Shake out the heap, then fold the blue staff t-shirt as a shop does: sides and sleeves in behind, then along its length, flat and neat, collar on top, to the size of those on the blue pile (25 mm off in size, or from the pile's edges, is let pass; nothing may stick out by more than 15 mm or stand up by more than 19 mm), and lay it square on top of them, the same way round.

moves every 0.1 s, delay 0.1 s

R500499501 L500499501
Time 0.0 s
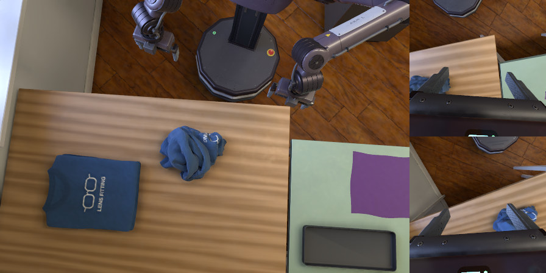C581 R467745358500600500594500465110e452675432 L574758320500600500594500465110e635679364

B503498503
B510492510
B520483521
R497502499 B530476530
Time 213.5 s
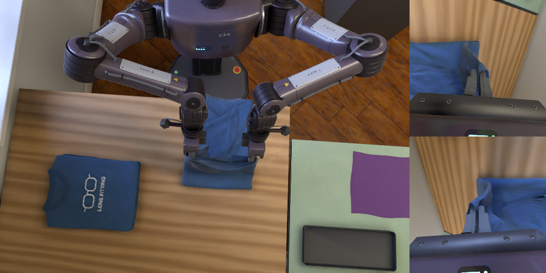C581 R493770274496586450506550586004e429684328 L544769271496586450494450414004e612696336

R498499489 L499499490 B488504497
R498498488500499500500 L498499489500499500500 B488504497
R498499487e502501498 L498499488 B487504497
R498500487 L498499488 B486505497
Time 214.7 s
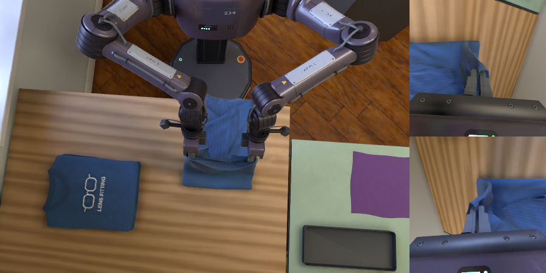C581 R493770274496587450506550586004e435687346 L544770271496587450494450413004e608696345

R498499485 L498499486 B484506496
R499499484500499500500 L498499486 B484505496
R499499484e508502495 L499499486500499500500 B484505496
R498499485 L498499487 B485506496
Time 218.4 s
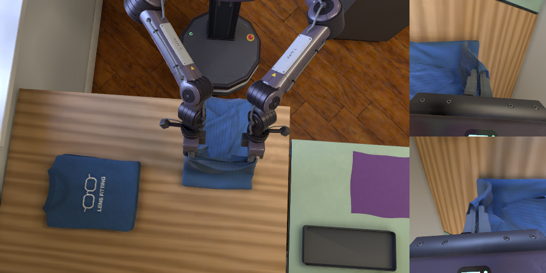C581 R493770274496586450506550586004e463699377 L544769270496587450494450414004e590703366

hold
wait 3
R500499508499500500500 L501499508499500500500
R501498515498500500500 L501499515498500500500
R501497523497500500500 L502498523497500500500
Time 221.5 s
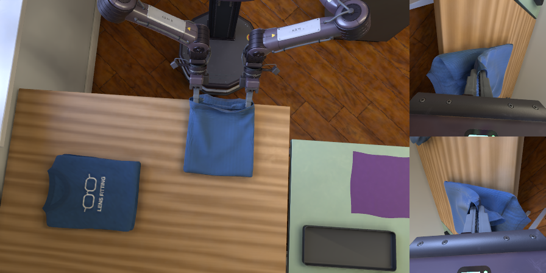C581 R496803330495566425504575566004e442707380 L548803326495566425495425434004e613712369

R500513505498500500500e499518495 L500513505498500500500
R500506503e499509498 L500506504
R500501502e499502500 L500501502
Re499501500
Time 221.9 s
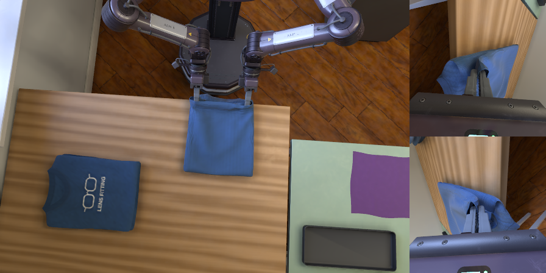C581 R497810332495564423504577564004e442714378 L548810328495564424495423436004e610716367

L500499501
hold
hold
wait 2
R500499502500500500514 L500499501500500501514
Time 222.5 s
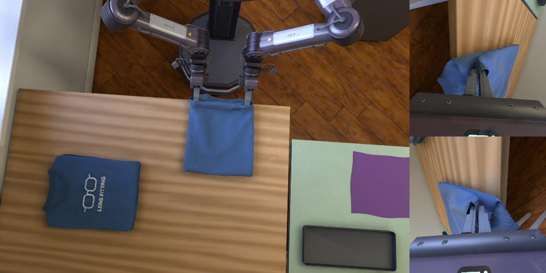C581 R497810332495564423504577564004e442715378 L548810328495564424495423436004e610716367

hold
hold
hold
hold
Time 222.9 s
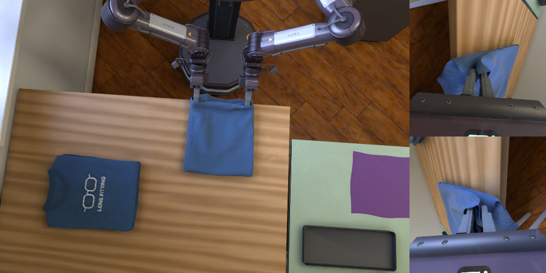C581 R497810332495564424504577564018e442715378 L549810328494564424496424436015e611716367

L499499502500500500497
L499499502500500500491
L500499501500500499491
L500499501499500499491
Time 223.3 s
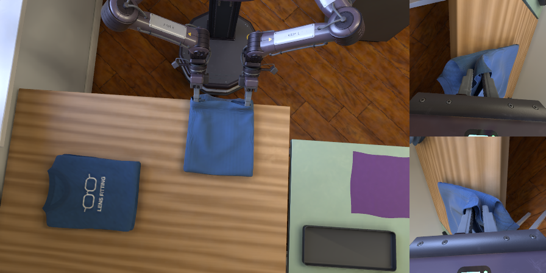C581 R496810332495564424504577564018e442715378 L548810329494565424496424436018e611716367

hold
L500499501500500500509
L500499501
hold
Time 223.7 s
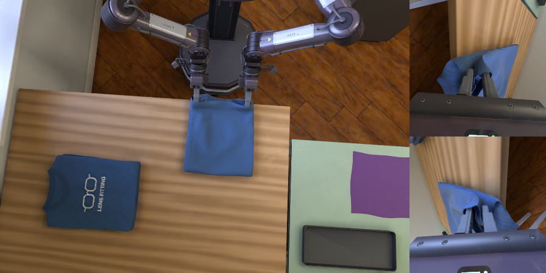C581 R496810332495564424504577564018e442715378 L548810328495564423495423436017e610716367

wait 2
R501500501 L500501501
R501501501 L500502501
R500502502 L500502502
R500502503 L500501503
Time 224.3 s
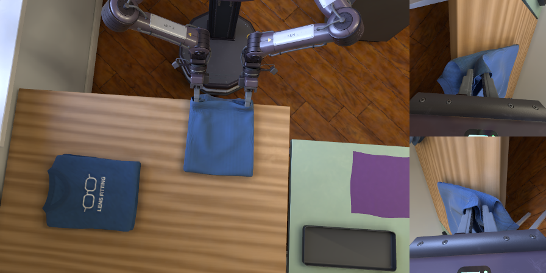C581 R497810332495564424504577564018e442715378 L548810328495564424495423436017e610716367

hold
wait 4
R501499501
hold
hold
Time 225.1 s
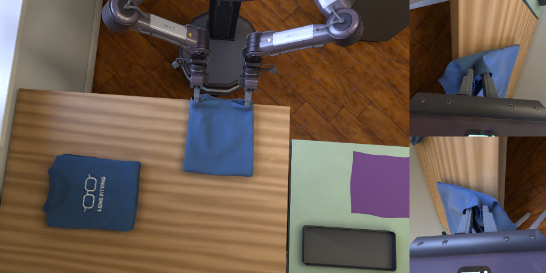C581 R497811332495564424504577564018e442715378 L548811329495564424495423436017e610717366

hold
R501499504 L500499505
R501499508 L500499508
R501499511 L500499511
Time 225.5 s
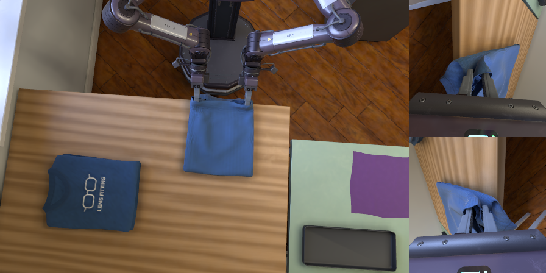C581 R497811333495564424504577564018e442716377 L549811330495564424495423436017e610717366

R501499513 L500499514
R501498515500501500500 L500498515500500501500
R501498515 L501498515
R502498515e507501497 L501498515501499500500e493502498
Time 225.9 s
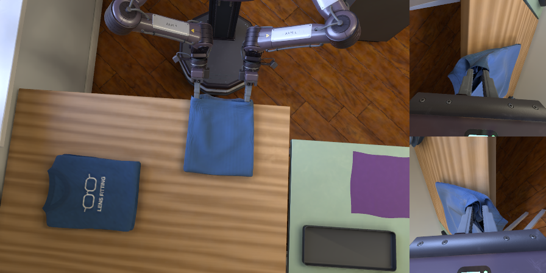C581 R497810339495564424505576564018e443718377 L549810335494564424496423436017e609719366

R502497514501500500500e506498498 L500497514
R501495514502500500500e506496498 L500495514502500500500e492498498
R501495514502500500500e508493498 L501495514e493491500
R501495511e509491498 L501495512501500500500e491490500
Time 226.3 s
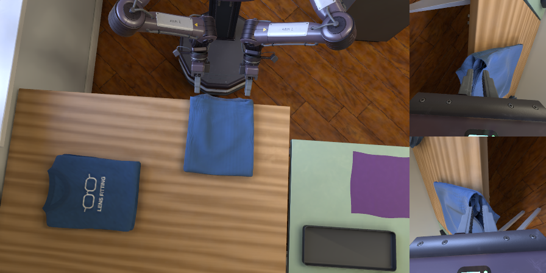C581 R498809344495566425505575566018e446717375 L549809341494566425496425434017e606719365

R501497509e508492499 L501497509501500499500e492493499
R500498505e504495500 Le496496500
R500499502 L500499502
hold
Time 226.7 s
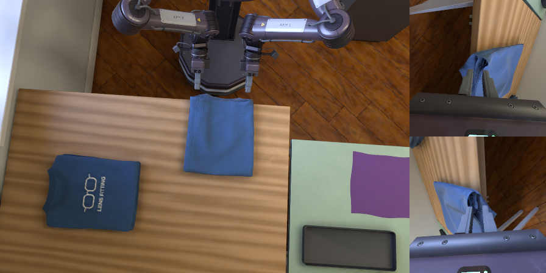C581 R498808347495566425505575566018e450714375 L549808344495567426496426433017e603716365

hold
hold
R501499500 L499499500 B499500500
R500499498501500500500 L499499498 B497500500
R500499496 L500499496 B494500500
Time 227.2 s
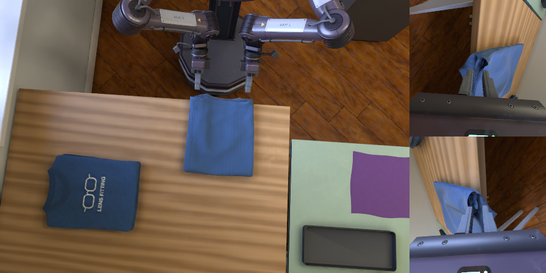C581 R498808347495567426505575566018e450714375 L549808344495567426495426433017e603716365

R500499494 L500499494 B492500500
R500499492 L500499492 B490500499
R500499490 L499499490 B488500499
R500499488 L499499488 B486500499
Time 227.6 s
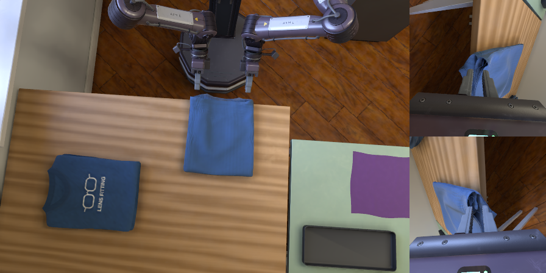C581 R498808347495567426505574567018e447714380 L549808344495567426495426433017e606715369

R499499487 L499499488 B486500500
R499499487e495496503 L499499488e506496503 B486500500
R500499487 L499500487 B485500499
R500499487 L499500487 B485500499
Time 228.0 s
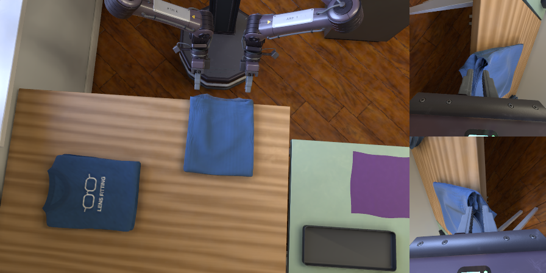C581 R498808347494567426505574567018e444713387 L549808344495567426495426433017e610714376

R499499488 L499499488 B486500499
R500499488 L499498488 B487500500
R500500490 L499499490 B489500500
R500499492 L499499492 B491500500
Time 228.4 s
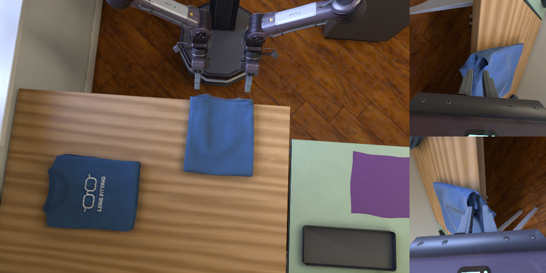C581 R498808348494567426505574567018e443712395 L549808344494567426495426433017e612714383

R499499493 L499499494 B493500499
R500499495 L500499496500499500500 B494500499
L500499498
R500499501
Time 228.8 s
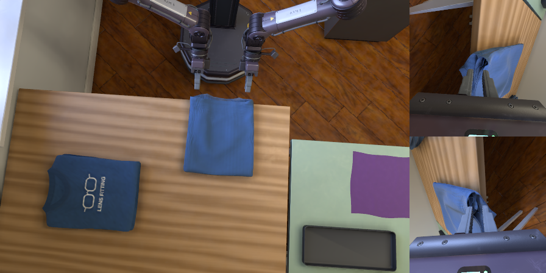C581 R498808348494567426505574567018e442712399 L549808344495567426496426433017e613714387

hold
L500500501
hold
hold
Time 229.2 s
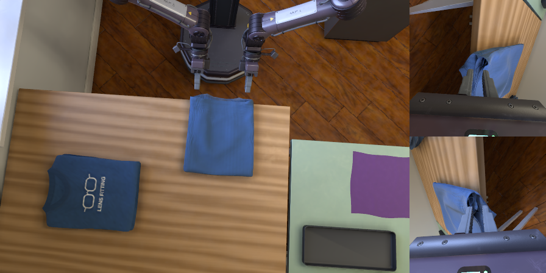C581 R497808348494567426505574567018e442712399 L549808344495567426496426433017e612714387

hold
hold
R500501502497500500540 L500501502497500500540
R500503503493500501540e499514497 L500503503493500500540
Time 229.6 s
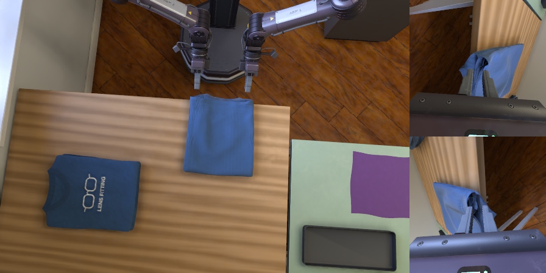C581 R497808348494567426505575566018e442712399 L549808344495566425496425434017e613714387

R500506504490500501540e498524495 L500505504490500501540
R500507505488500501540 L500507504488500501540
R500507504486500501534 L500507504486500501540
R500507503486500501500 L501507503486500501530
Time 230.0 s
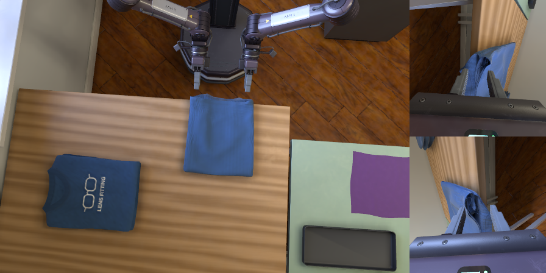C581 R497811349494554416504584554054e442720397 L549811345494554416496416446044e609719385

R501507503486500501500 L500506502486500501500
R500506502486500502500 L500506501486500501500
R501506501486499501500 L500507501486500501500
R501506500486499501500 L499506500486500501500
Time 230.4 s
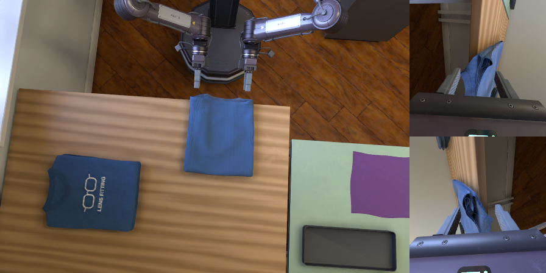C581 R497814349493537407503593537067e446730394 L549814346494537407497407463066e605729382

R501506499486500501500 L499506500486500501500
R500507498486500501500 L500506499486500501500
R500505498489500501500e514520498 L500505498489500501500
R500503499492500501500e509516500 L500503499492501501500
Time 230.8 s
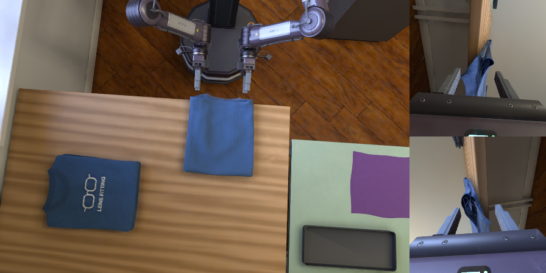C581 R497817348493514401501599514067e455738392 L549817345493514401499401486066e598739381

hold
L500500501499500500500
hold
hold
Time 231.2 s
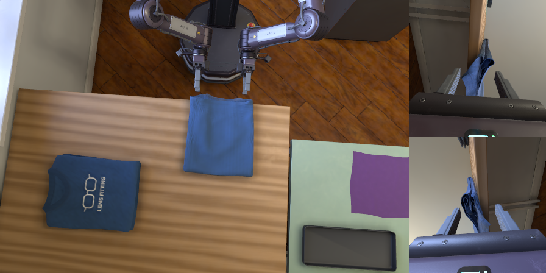C581 R497818348493509401500600509067e456742392 L549818344493509401500400491066e595741381

R500500498 L500499498
R500500495 L499499495
R499499492 L499499491
R499499489 L499499488
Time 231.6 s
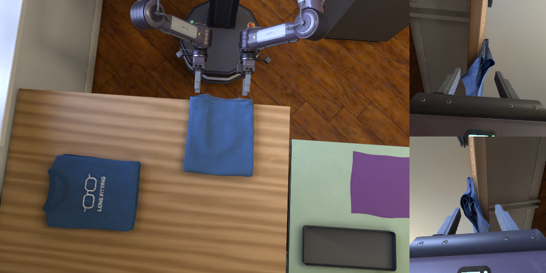C581 R497818347493509401501600509067e457742391 L549818343492509401500400491066e594741381

R499499488 L499499488500499499500
R499499488 L499499489
R499499491 L500499491
R500499494 L500499494
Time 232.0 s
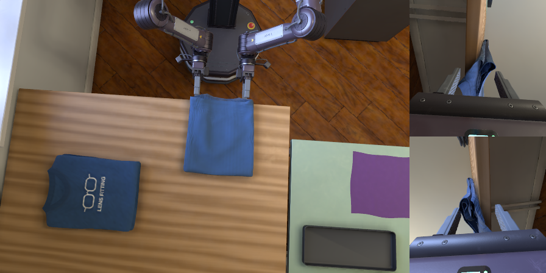C581 R497818341493509401500600509067e461738390 L549818337493509401499400491066e591738381

R500499498
hold
hold
R500499501499500500500 L500499501
hold
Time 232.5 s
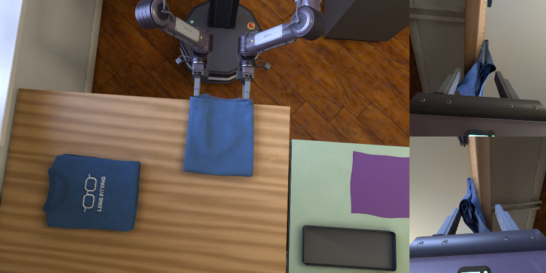C581 R497818339493509401500600509067e462737390 L549818336493509401499400491066e590737380

L500500500
hold
hold
hold
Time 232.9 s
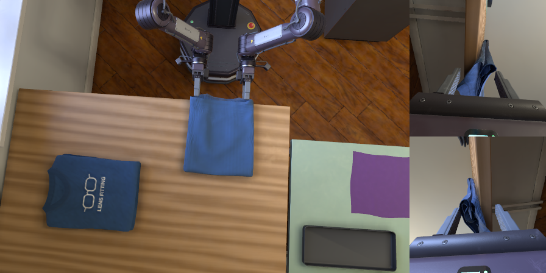C581 R497818339493508401501600508067e462738390 L548818335493509401499400491066e590737380

R500498501500500500479 L500497501500500500478
R500495501 L500495501
R500492501501500500500 L500492501
R500491501 L500491501
R500490500 L500490501
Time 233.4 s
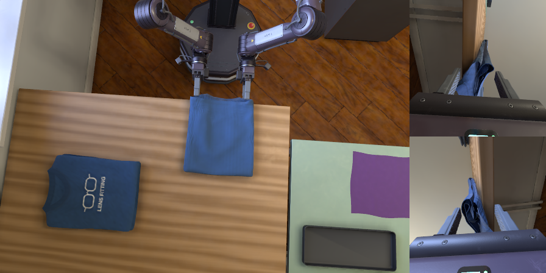C581 R497816339493509401500600509058e461736390 L549816335493509401499400491066e591736380

R500491501501501500500 L500490501501501500500
R500491501 L500490501
R500490500 L500490501
R501492501 L500492501
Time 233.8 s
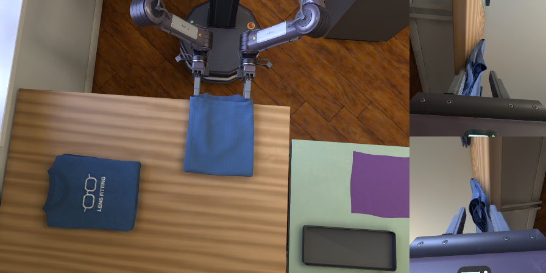C581 R497813339492510401501599510046e458734391 L549813335492510401499401490044e593732380

R500494501 L500495501
L500497500
hold
L500499501
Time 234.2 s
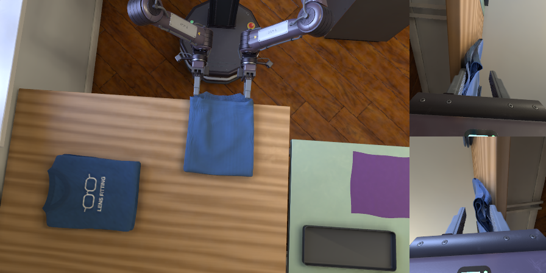C581 R496810339492510401501599510046e457732391 L549810335492510401499401490044e594731380

hold
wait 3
R500499499501500500500 L500499500
R500499498 L500499498501500500500
R500499497 L500499496
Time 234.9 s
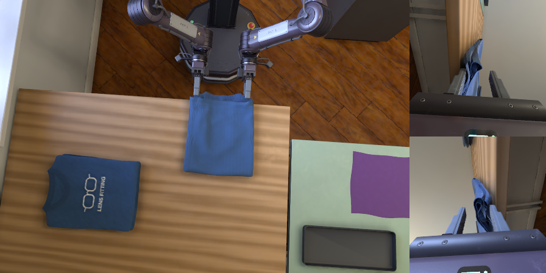C581 R496810338492511401500599511046e457732391 L549810335492510401499401490044e594731380

R500498496501500499500 L500499496501500500500
R500498495 L499498496
R500499496 L499499497501499501500
R500498496500499500500 L499499497
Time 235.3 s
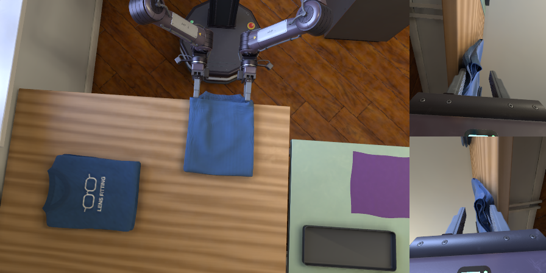C581 R496810336492512401501599512046e459730390 L548810332493512401499401488044e592728380

R500498496501499500500 L500499496501500500500
R500499496501500500500 L500499496
R500499496 L499498496
R500498496501500500500 L499498496501500500500
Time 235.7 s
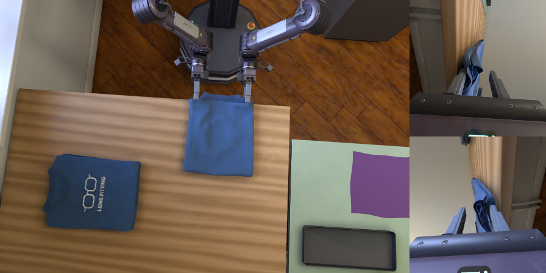C581 R496810334493513401501599513046e462727390 L548810331493513401500401487044e591727380

R500499497 L500499497
R500499499 L500499498
R500499499
hold
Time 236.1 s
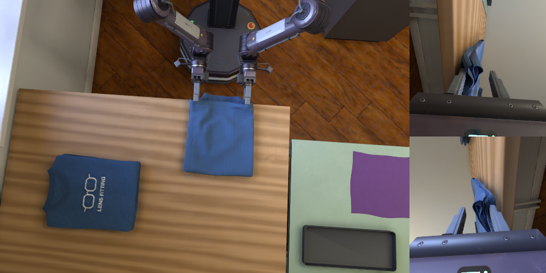C581 R496809332493514401501599514046e463725390 L548809329493514401500401486044e589725380

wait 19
R500499501500500500460 L500499501500500500460
R500499501500500500460 L500499501500500500460
R500499501500500500460 L500500501500500500460
hold
L500499501500500500460
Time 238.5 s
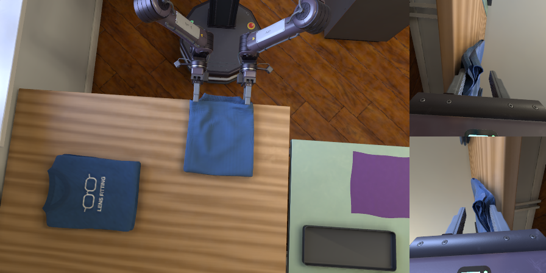C581 R496809332493514401501599514046e464725390 L548810329493514401500401486040e589725380

R501499501500500500468
hold
R500499502
hold
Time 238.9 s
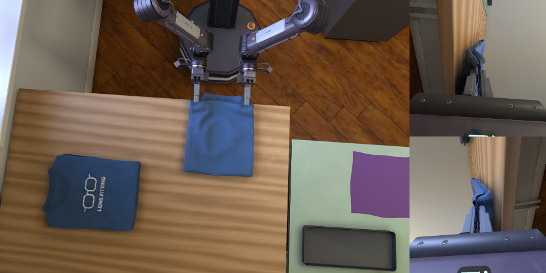C581 R496809332493515401501599514007e464725390 L548809329493514401500401486006e589725380

hold
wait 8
R500500503 L500500504
R501502506499500500500 L500501506
R501503510498500500500 L500503509499500499500
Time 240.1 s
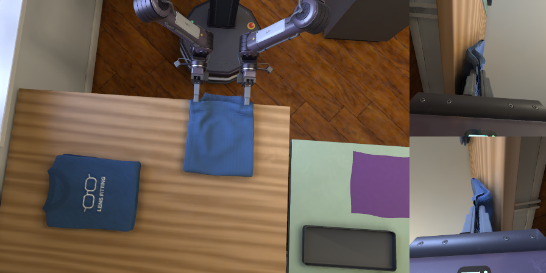C581 R496810332493514401501599514006e464725390 L548810329493514401500401486006e589725380

R501504512498500500500 L501504512498500499500
R501505513498500500500 L501505513498500500500
R501505513498500501500 L501505512498500500500
R501504512498500501500 L501504512498500500500
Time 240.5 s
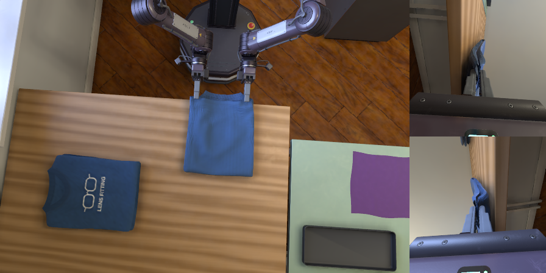C581 R497811336493512401501599512006e460730390 L548811333493512401499401488006e592730380

R500504512498500500500 L501505512498500500500
R501506513498500500500 L501505512498500500500
R501506512498500500500 L501505512498500500500
R501504509498500500500 L500505510
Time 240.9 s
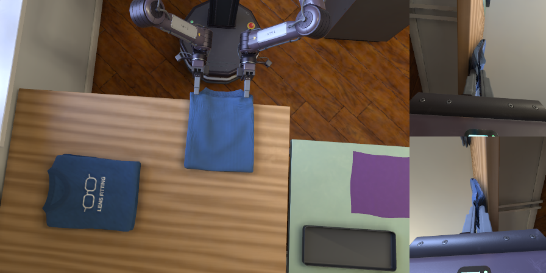C581 R497814342493509401501600509006e458736391 L549814338493509401499400491006e594736381

R501503506 L500503507499500500500e500510501
R500502504
hold
L500500501
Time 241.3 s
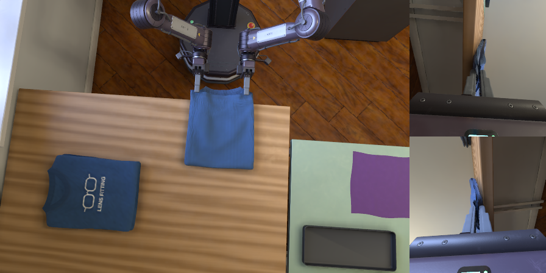C581 R497816344493507400501600507006e458739391 L549816341493508401499400493006e595740381

hold
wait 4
R500499501500500500540 L500499501500500500540
R500499501500500500540 L500499501500500500540
R500499501500500500540 L500499501500500500540
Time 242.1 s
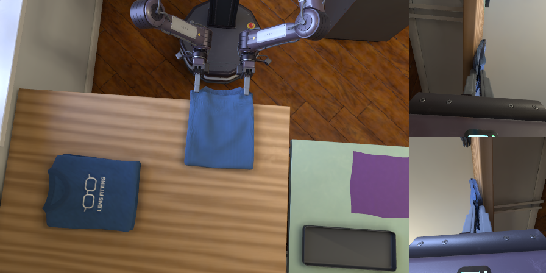C581 R497816344493507401501600507006e458739391 L549816341493507401499400493006e594740381

R500499501500500500540 L500499501500500500540
R500499501500500500534 L500499501500500500540
L500499501500500500531
hold
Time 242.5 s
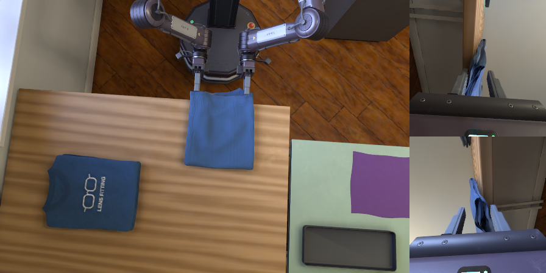C581 R497816344493507401501600507053e458739391 L549816341493508401499400492043e594740381

hold
hold
hold
hold
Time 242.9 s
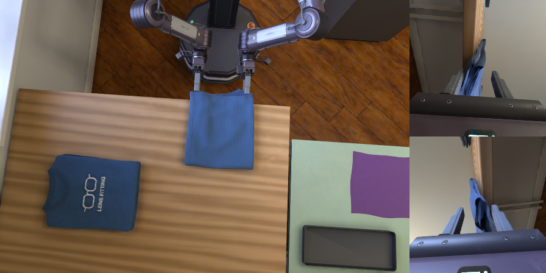C581 R497816344493507401501600507053e458739391 L549816341493508401499400492053e594740381

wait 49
R500501501 L500500500
R500503501 L500500499499500500500
R500504500 L500500498
R500503499499500500500 L500500497
R500501499 L500499497
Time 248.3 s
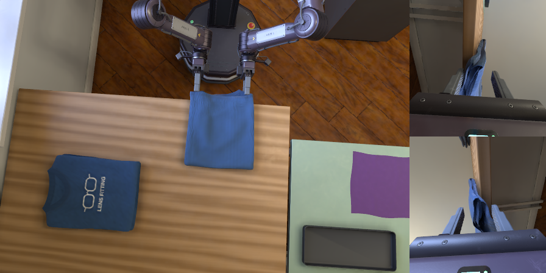C581 R497817344493507401501600507053e459740391 L549816340493507400499400493053e594740381

R500500498 L499499497
R499499497 L499499496
R499499497 L500499496
R500499496 L500499497
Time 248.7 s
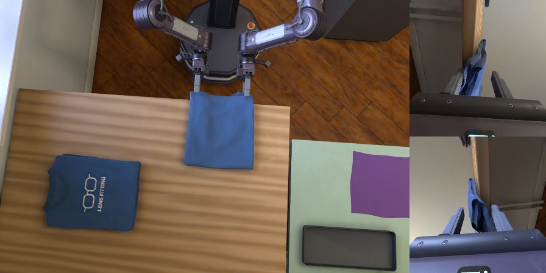C581 R497818343493506400501600506053e460740391 L549816338493507400499400493053e592739381

R500499495 L500500497
R500499495 L500500497
R500499496 L500499497
R500499497 L499499498
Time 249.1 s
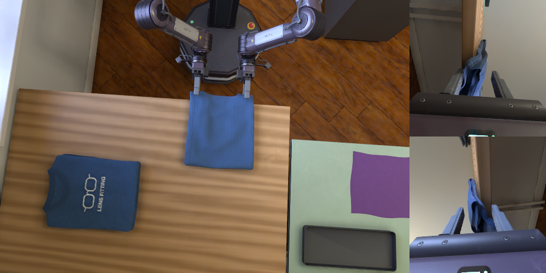C581 R497818340493506400501600506053e462739390 L549816336493507400499400493053e591738380

R499499497 L499499499
L500499500
R500499500
hold
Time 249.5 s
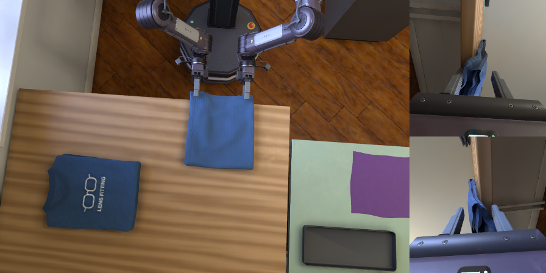C581 R496818339493506400501600506053e463738390 L548816335493507400499400493053e590737380

hold
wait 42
R501498501
R501497501 L500498501
R500496501 L500496501
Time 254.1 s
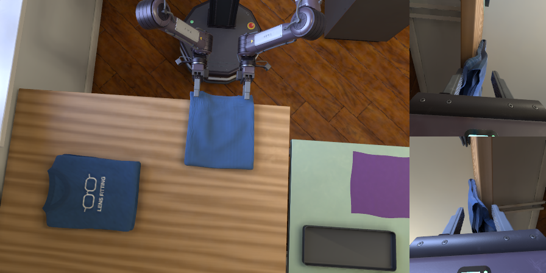C581 R497817339493507400501600506053e463738390 L548816335493507400499400493053e590737380

R500494502 L500495501500500501500
R500494502 L500495501
R500494501 L500495501
R500494501 L500496501
